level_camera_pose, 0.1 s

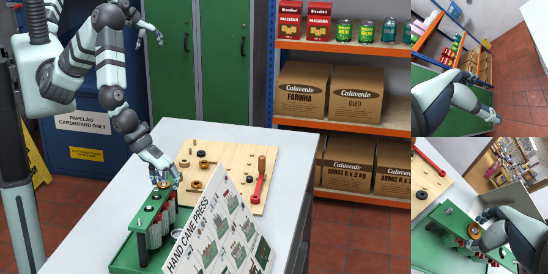R -136 855 1352, 1 100 -1, 89 -1 -45, 48, tips 13 10 105, 20 69 105, 5 72 105, -8 33 54. L -245 766 2238, 0 100 0, -93 0 -36, 81, tips 13 10 103, 18 -89 104, 3 -89 105, -11 -90 102. Base. Camera 1013, -1 47 88, 100 3 0
R466714588501600499589499455048t500500500i500500500m500500500r500500500 L439692810500600500407500464081t500500500i500500500m500500500r500500500 B500500500

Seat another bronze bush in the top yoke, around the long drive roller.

R466709588501600499589499455046i500500501m500497500r500500501
